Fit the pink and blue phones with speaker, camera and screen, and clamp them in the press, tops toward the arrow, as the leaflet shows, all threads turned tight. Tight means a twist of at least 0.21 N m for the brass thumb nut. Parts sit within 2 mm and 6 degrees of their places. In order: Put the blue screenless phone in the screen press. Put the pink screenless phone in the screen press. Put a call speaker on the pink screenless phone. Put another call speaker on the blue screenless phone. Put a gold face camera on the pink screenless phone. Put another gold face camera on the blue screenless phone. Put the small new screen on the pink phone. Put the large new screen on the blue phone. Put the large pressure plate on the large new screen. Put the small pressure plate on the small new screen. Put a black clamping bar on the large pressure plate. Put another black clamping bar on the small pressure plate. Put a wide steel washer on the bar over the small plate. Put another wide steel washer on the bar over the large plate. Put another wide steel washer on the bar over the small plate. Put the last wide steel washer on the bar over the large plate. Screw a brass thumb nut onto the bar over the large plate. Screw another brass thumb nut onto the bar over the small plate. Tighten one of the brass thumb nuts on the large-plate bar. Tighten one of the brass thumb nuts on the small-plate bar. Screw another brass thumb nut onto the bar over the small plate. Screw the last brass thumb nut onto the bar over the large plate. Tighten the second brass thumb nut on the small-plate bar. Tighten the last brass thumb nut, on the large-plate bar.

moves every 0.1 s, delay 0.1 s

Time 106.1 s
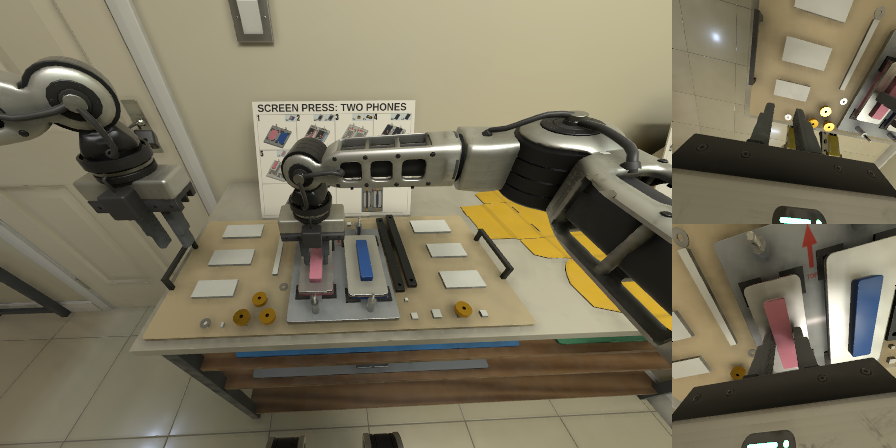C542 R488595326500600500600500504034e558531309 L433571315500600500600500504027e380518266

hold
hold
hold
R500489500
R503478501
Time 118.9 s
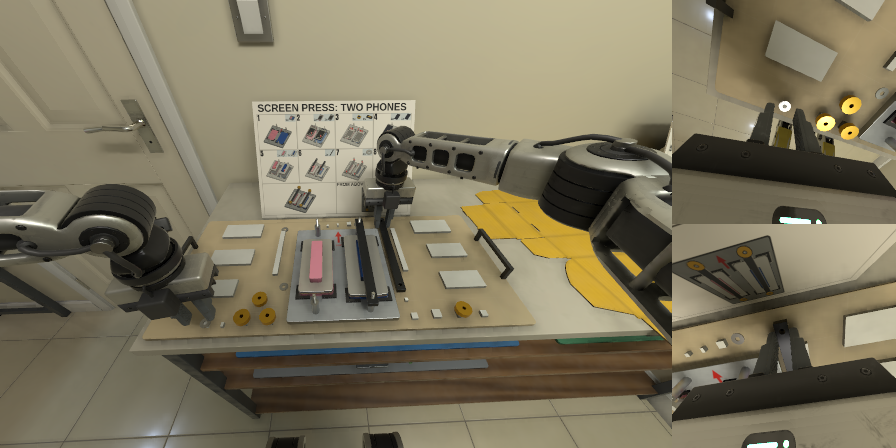C542 R529603362500600500600500506017e574537306 L441596295500600500598500521027e377526264

R503499500
hold
R500500500
hold
R500500500500500500510
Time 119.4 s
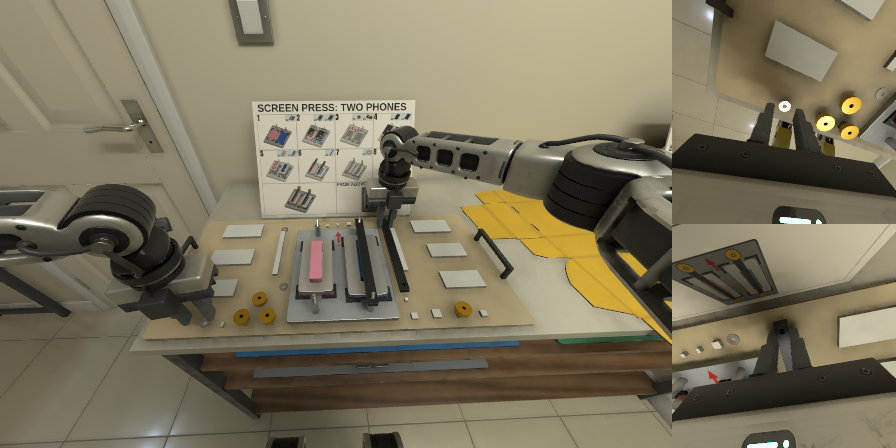C542 R531603362500600500600500506017e575537306 L441596295500600500598500521027e377526264

R500500500500500500506
hold
R500500500
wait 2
R500491500
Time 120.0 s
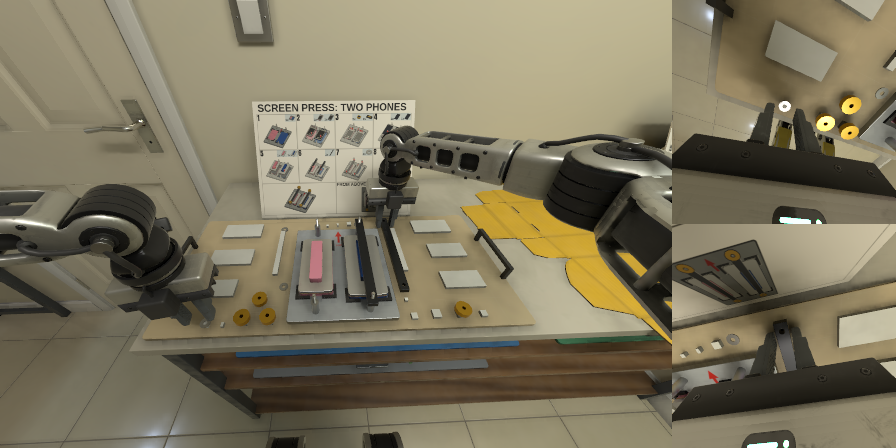C542 R531603362500600500600500506023e575537306 L441596295500600500598500521027e377526264

R500480500
R500467499
R500460494499500500503
R502464480
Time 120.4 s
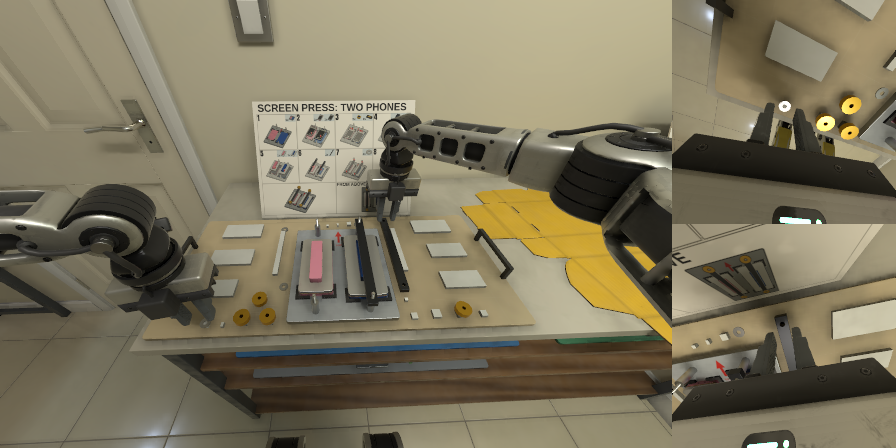C542 R531595362500600500600500506023e576533306 L441596295500600500598500521027e377526264

R503474466500500500500
R504493462
R503510466
R502522477
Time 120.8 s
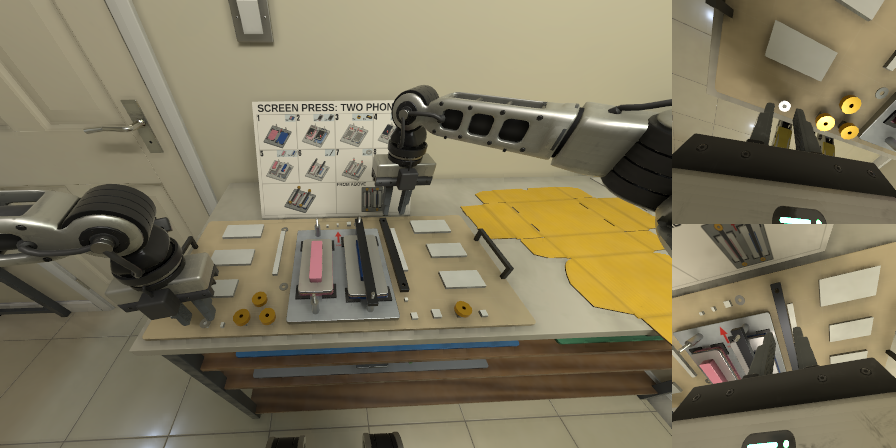C542 R532584351500600501600500506026e585528302 L441596296500600500598500521027e377526264

R501524488
R500520495
R500514498
R500507500
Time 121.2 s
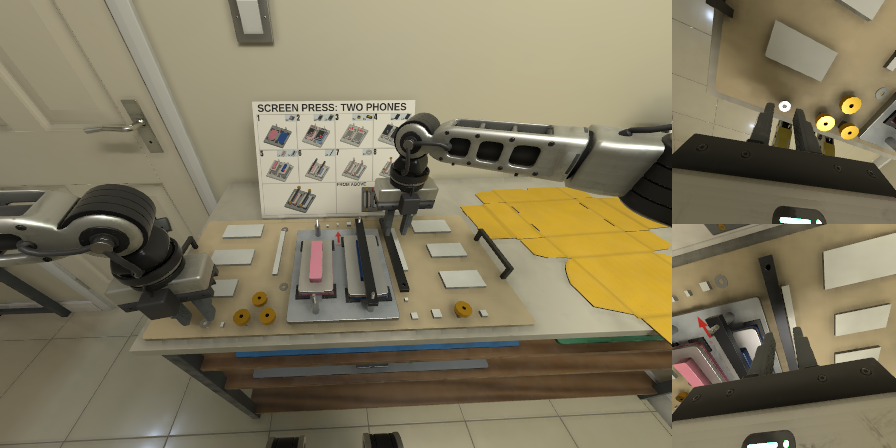C542 R532593344500600500600500506026e589531300 L441596295500600500598500521027e377526264

hold
hold
hold
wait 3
R500497495500501500500
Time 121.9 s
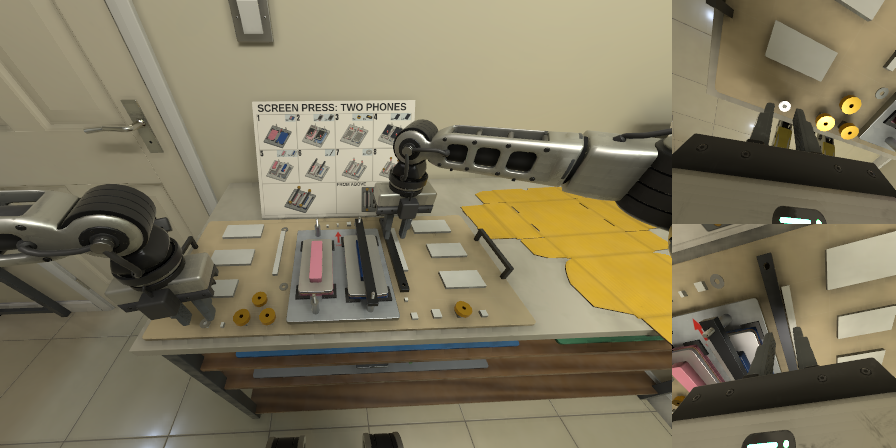C542 R532594344500600500600500506026e589532300 L441596295500600500598500521027e377526264

R501494490
R501498491500501500500
R501504494500501500500
R500506497
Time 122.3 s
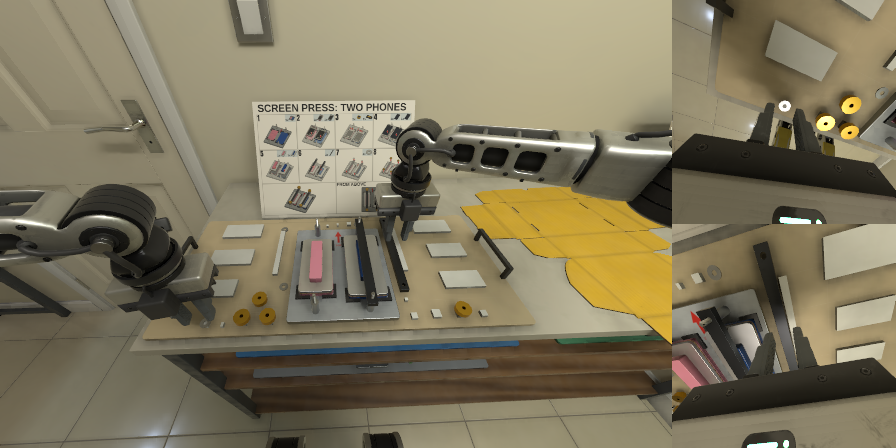C542 R532594341500600500600500504026e591532300 L441596295500600500598500521027e377526264

R500502499
hold
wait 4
R500506500
R500512500
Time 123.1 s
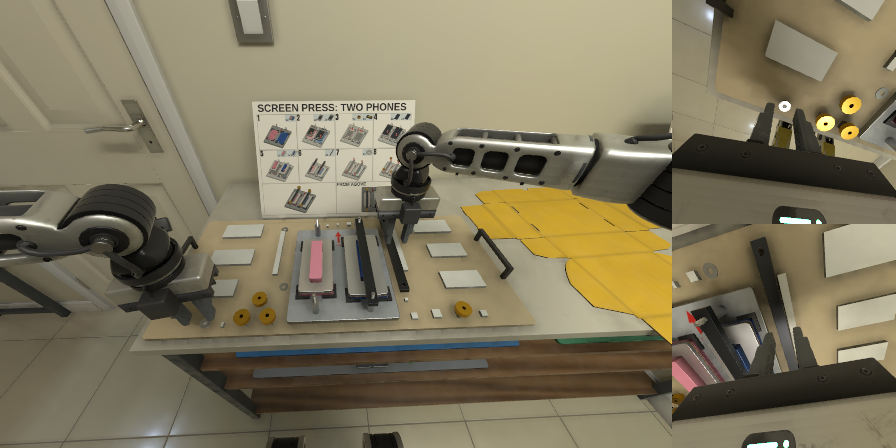C542 R532594340500600500600500504026e591532299 L441596295500600500598500521027e377526264

R500514500
R500512500
R501509500
R500507500
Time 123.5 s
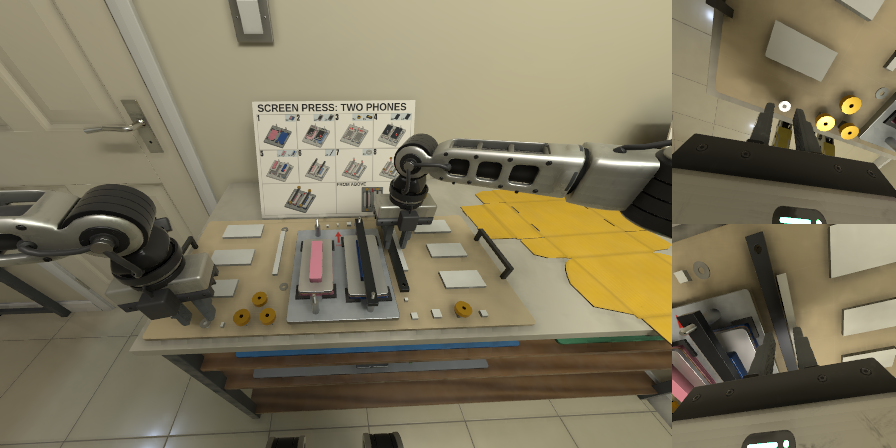C542 R532600340500600500600500504026e591535299 L441596295500600500598500521027e377526264

R500504500
hold
hold
R500500500500500500487
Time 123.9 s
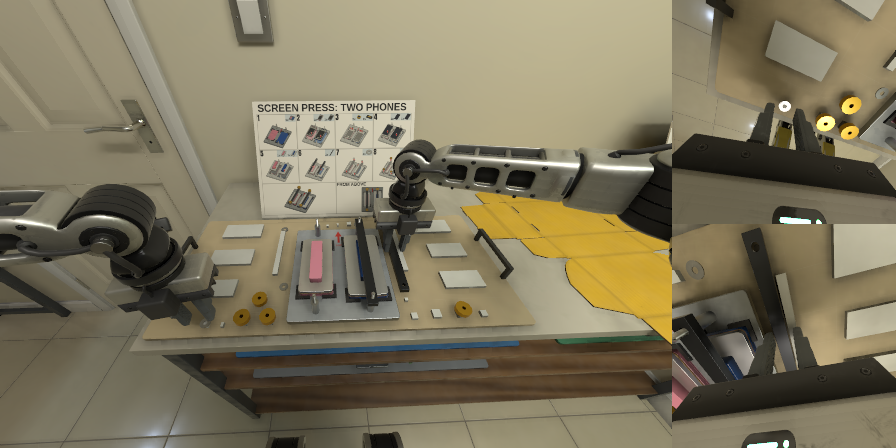C542 R533601340500600500600500504026e591536300 L441596295500600500598500521027e377526264

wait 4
R501501500500500500495
hold
hold
R501490500
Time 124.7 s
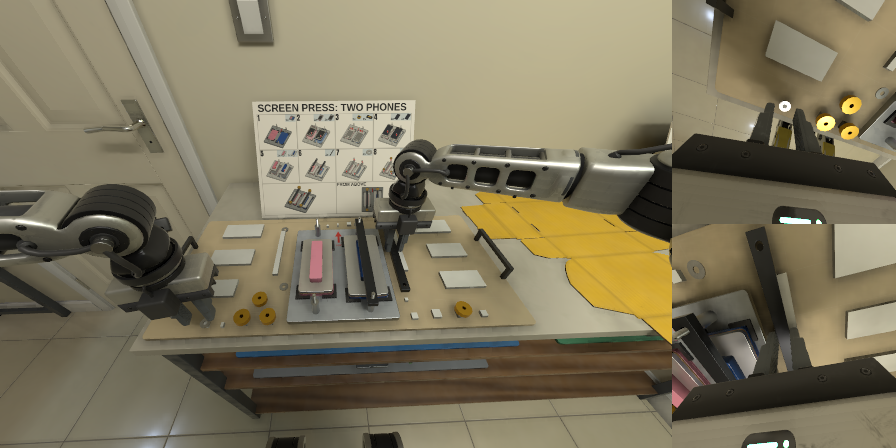C542 R532601340500600500600500504017e591536300 L441596295500600500598500521027e378526264

R500477500
R497461500e499480500
R490453497e494475502
R473461491
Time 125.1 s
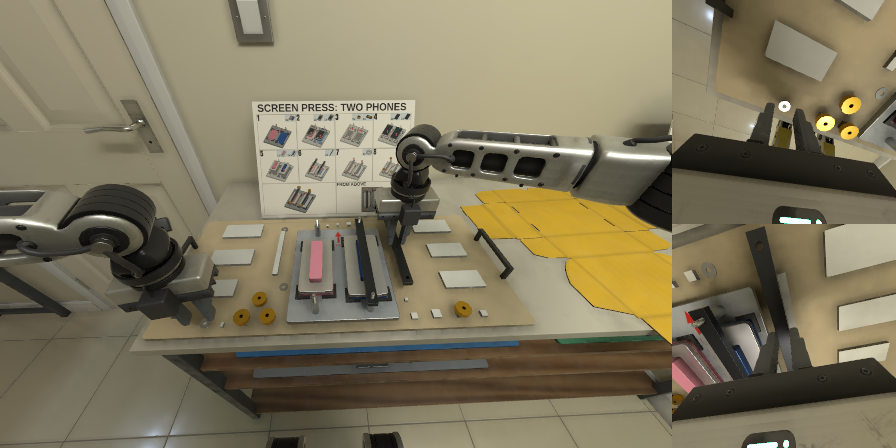C542 R532593340500600500600500504017e591532299 L441596295500600500598500521027e377527264

R455477485
R445491483
R443497482
R446499483
